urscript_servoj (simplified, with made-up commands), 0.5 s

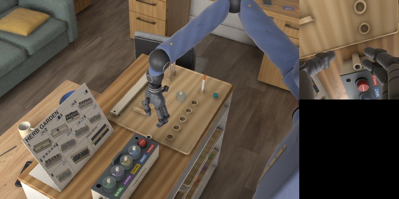R joints 114 30 -120 110 -67 14 6, 725 -127 153, 0 0 -100, -95 32 0, 60, tips 0 -42 177, 15 41 178, -15 41 178. Torso joints 666. Base. Camera 131 930 1407, 37 -63 -68, -86 -51 0
servoj([1.9976, 0.5176, -2.0888, 1.9140, -1.1705, 0.2479, 0.1094])
rq_move(154)
set_thumb([0.000, -0.042, 0.177])
set_index([0.015, 0.041, 0.178])
set_middle([-0.015, 0.041, 0.178])
set_torso([0.666])
set_base([0.000, 0.000, 0.0000])

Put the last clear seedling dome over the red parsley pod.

servoj([2.0210, 0.6957, -2.1813, 1.9157, -1.1721, 0.2161, -0.0815])
rq_move(153)
set_thumb([0.000, -0.043, 0.177])
set_base([0.000, 0.000, -0.0002])
